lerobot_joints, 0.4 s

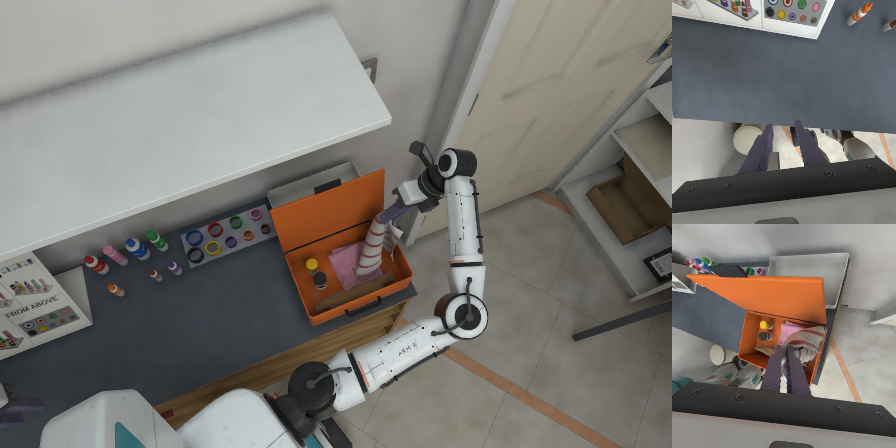R joints 79 108 -64 70 116 -106 -14, 257 -635 279, 26 38 -89, -21 -87 -44, 9. L joints 116 56 -116 100 108 -82 37, 457 287 192, -4 -8 -100, -5 -100 8, 40. Torso joints 359. Base. Camera -14 -242 1281, 31 -26 -91, -65 -76 -1
{"right_j1.pos": 79.2, "right_j2.pos": 108.2, "right_j3.pos": -63.9, "right_j4.pos": 70.2, "right_j5.pos": 116.3, "right_j6.pos": -105.8, "right_j7.pos": -13.9, "right_grip.pos": 7, "left_j1.pos": 115.9, "left_j2.pos": 55.6, "left_j3.pos": -116.1, "left_j4.pos": 99.8, "left_j5.pos": 108.5, "left_j6.pos": -82.1, "left_j7.pos": 36.5, "left_grip.pos": 31, "t1.pos": 359.1, "forward.pos": 0.0, "left.pos": 0.0, "turn_left.pos": 0.0}

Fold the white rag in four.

{"right_j1.pos": 78.7, "right_j2.pos": 107.9, "right_j3.pos": -64.7, "right_j4.pos": 70.1, "right_j5.pos": 115.4, "right_j6.pos": -105.0, "right_j7.pos": -14.3, "right_grip.pos": 5, "left_j1.pos": 116.0, "left_j2.pos": 55.6, "left_j3.pos": -116.1, "left_j4.pos": 99.8, "left_j5.pos": 108.5, "left_j6.pos": -82.1, "left_j7.pos": 36.5, "left_grip.pos": 31, "t1.pos": 359.0, "forward.pos": 0.0, "left.pos": 0.0, "turn_left.pos": 0.0}
